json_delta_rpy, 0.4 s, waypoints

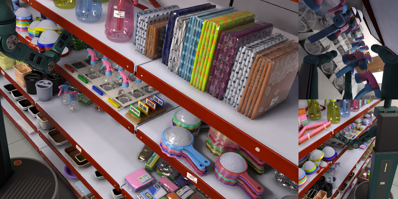R 380 441 473, 87 -43 -24, -28 -83 48, 86, tips 0 -41 153, 63 37 152, -35 20 153. Base. Camera 940 -1126 1315, -14 82 -56, 96 25 12

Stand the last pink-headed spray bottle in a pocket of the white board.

{"arm": {"position": {"x": -83.3, "y": 6.4, "z": -8.5}, "rotation": {"roll": 0.6, "pitch": -1.7, "yaw": 16.4}, "thumb": {"thumb_x": 0.0, "thumb_y": -0.2, "thumb_z": -0.6}, "index": {"index_x": 0.5, "index_y": -0.2, "index_z": 0.1}, "middle": {"middle_x": -0.1, "middle_y": 0.2, "middle_z": -0.1}}, "base": {"forward": 0.3, "left": 0.0, "turn_left": 0.0}}
